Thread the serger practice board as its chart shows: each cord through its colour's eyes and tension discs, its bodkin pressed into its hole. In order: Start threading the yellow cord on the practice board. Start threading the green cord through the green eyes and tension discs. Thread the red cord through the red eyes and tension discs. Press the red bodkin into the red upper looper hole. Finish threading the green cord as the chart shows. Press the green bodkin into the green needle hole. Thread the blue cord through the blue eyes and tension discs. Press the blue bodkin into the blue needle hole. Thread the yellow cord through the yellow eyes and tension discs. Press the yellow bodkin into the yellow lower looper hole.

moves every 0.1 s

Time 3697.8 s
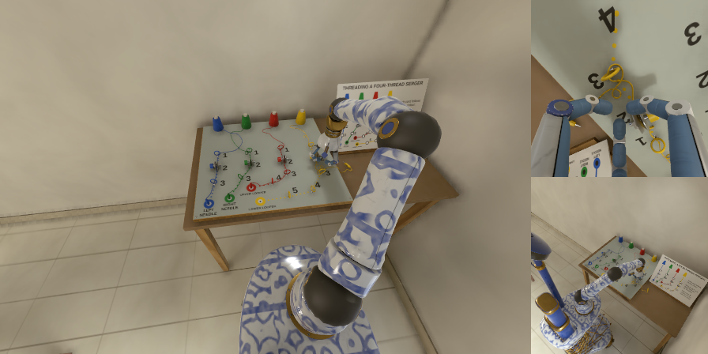C551 R563656392500600500441500581022t500481633i516509633m484509633e565561318 E494551

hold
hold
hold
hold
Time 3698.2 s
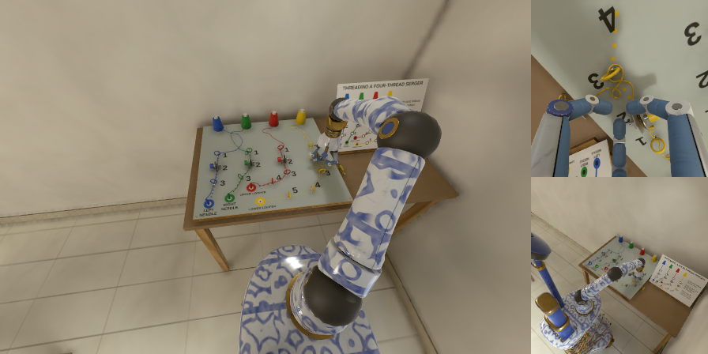C551 R563656392500600500441500581022t500481633i516509633m484509633e565561318 E494551

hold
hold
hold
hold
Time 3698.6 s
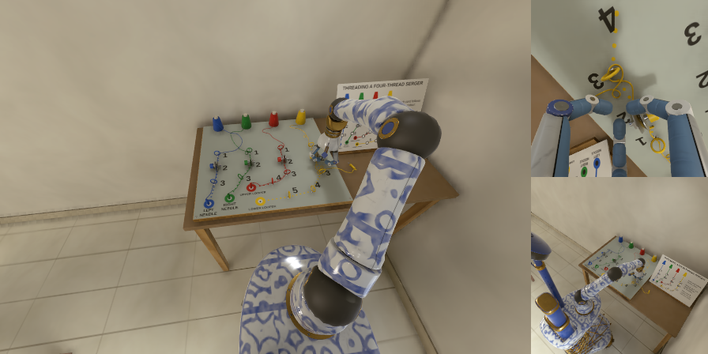C551 R563656392500600500442500581022t500481633i516509633m484509633e565561318 E494551

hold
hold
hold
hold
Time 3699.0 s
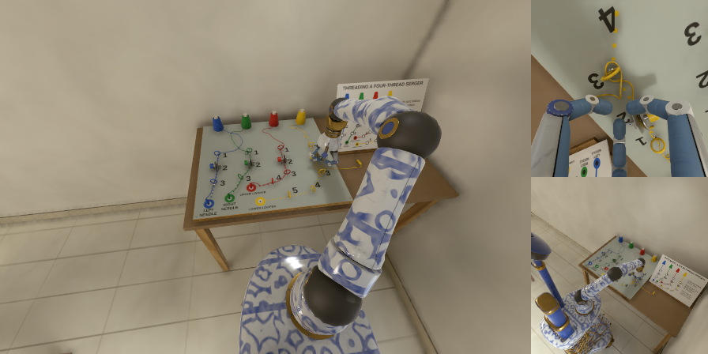C551 R563656392500600500442500581022t500481633i516509633m484509633e565561318 E494551

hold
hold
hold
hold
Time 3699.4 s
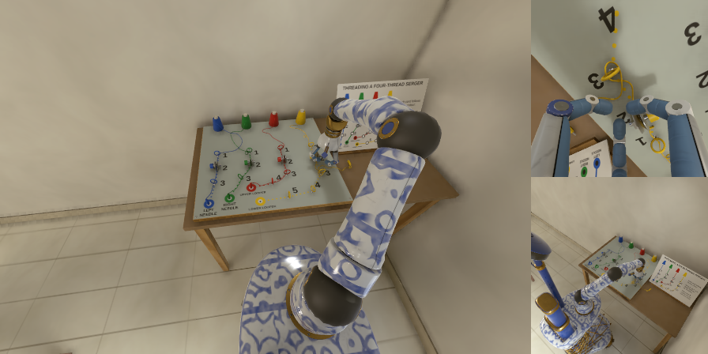C551 R563656392500600500442500581022t500481633i516509633m484509633e565561318 E494551

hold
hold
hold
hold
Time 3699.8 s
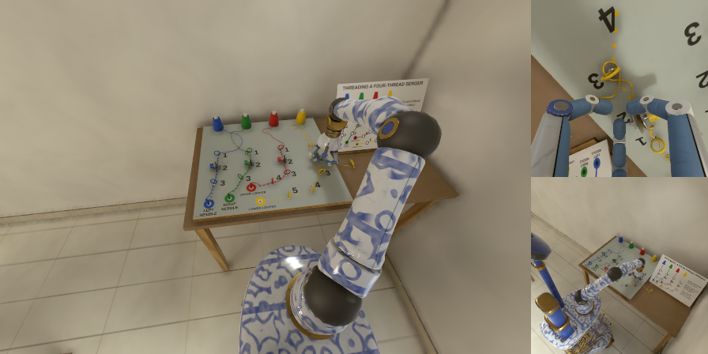C551 R563656392500600500442500581022t500481633i516509633m484509633e565561318 E494551

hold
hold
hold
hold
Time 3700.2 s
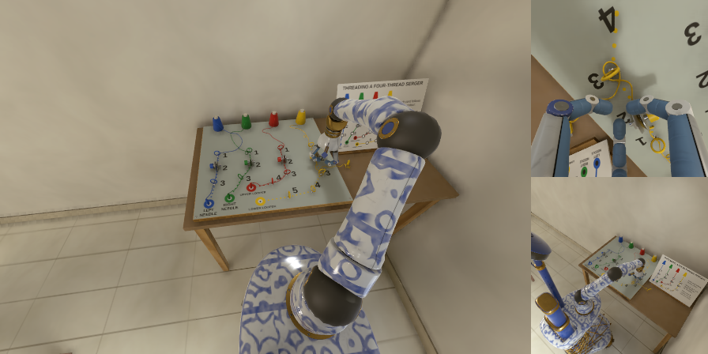C551 R563656392500600500442500581022t500481633i516509633m484509633e565561318 E494551

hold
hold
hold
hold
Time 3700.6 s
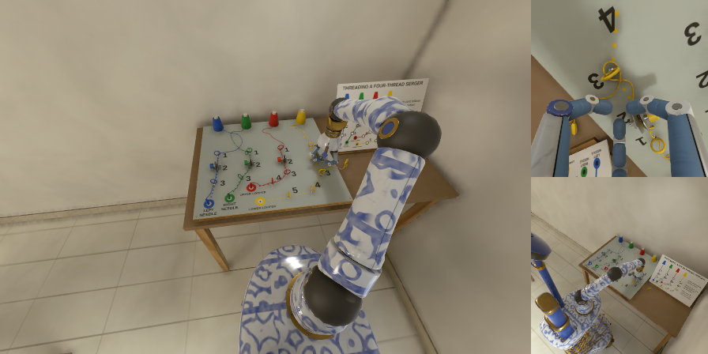C551 R563656392500600500441500581022t500481633i516509633m484509633e565561318 E494551

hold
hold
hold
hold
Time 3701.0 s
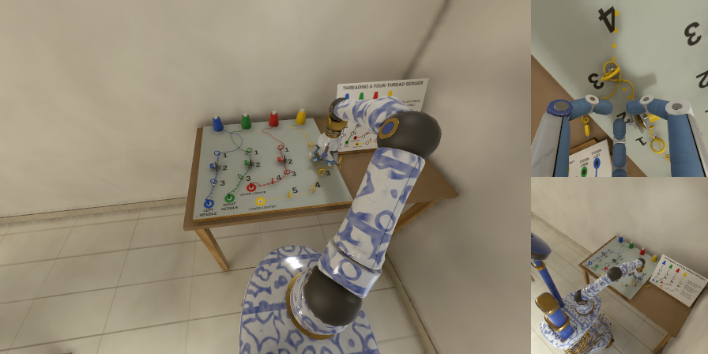C551 R563656392500600500442500581022t500481633i516509633m484509633e565561318 E494551

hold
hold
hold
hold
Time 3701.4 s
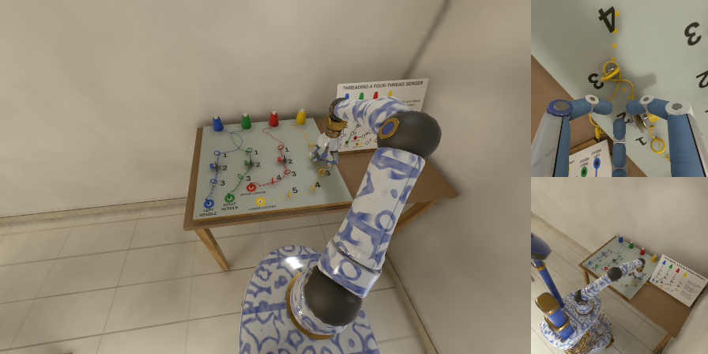C551 R563656392500600500442500581022t500481633i516509633m484509633e565561318 E494551

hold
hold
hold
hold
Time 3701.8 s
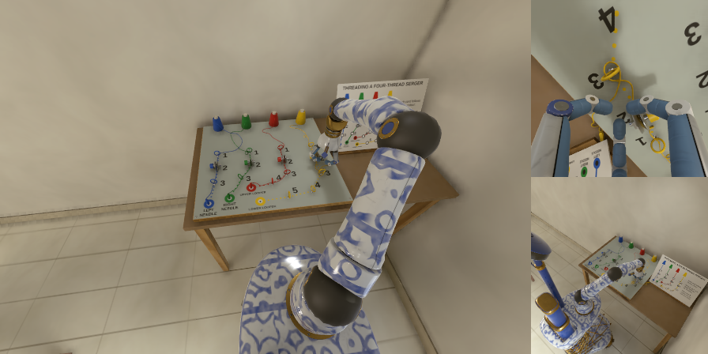C551 R563656392500600500442500581022t500481633i516509633m484509633e565561318 E494551

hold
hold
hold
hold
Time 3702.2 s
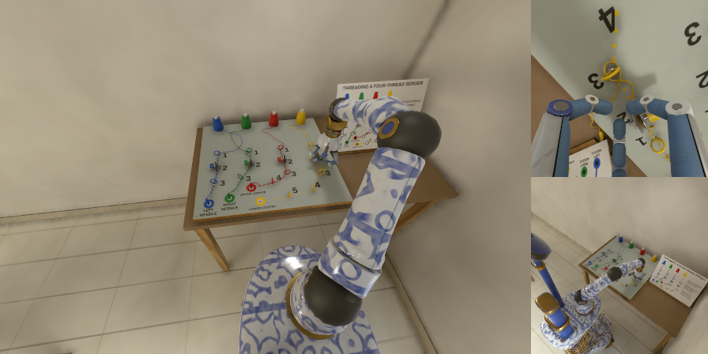C551 R563656392500600500442500581022t500481633i516509633m484509633e565561318 E494551

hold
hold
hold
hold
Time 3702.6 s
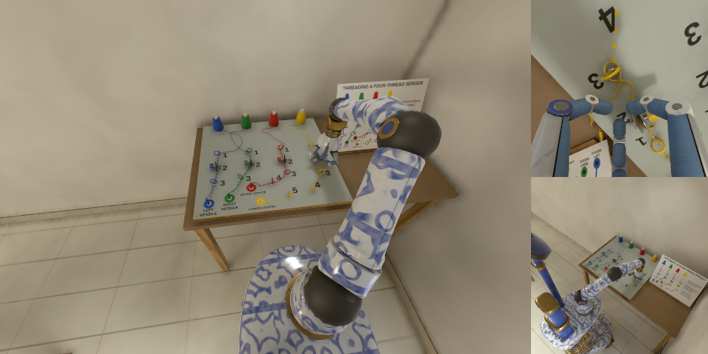C551 R563656392500600500442500581022t500481633i516509633m484509633e565561318 E494551

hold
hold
R501494499
R502488498
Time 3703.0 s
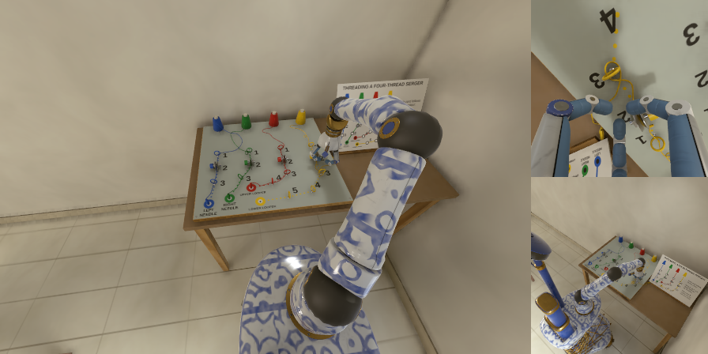C551 R564654392500600500442500581022t500481633i516509633m484509633e565560317 E494551

R506484496
R511482493
R516482489e508492486
R520484486
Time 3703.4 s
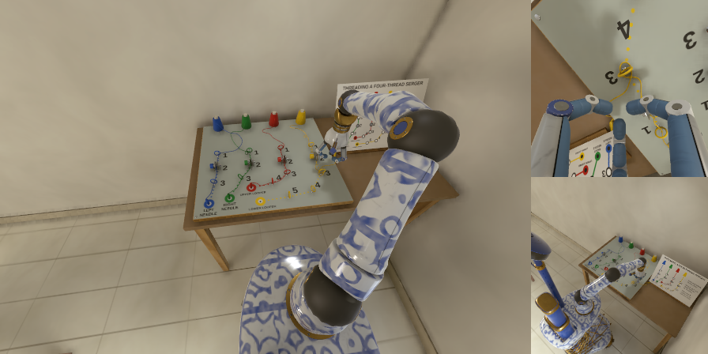C551 R569647388500600500442500581022t500481633i516509633m484509633e567557312 E494551

R521488486
R519492487
R515495489
R512496492
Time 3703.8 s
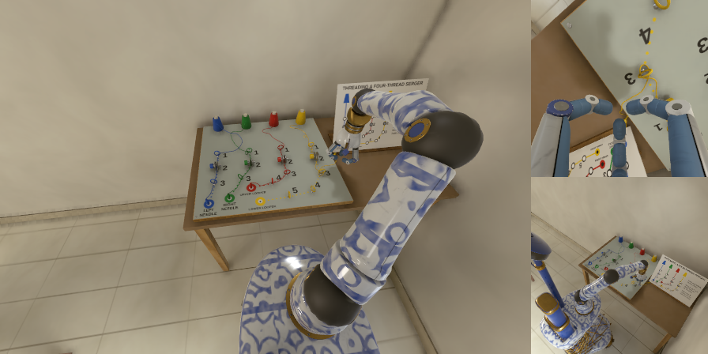C551 R577643383500600500441500581022t500481633i516509633m484509633e569554307 E494551

R506498495
hold
hold
hold
R499504507500499500500t500501500i499500500m501500500
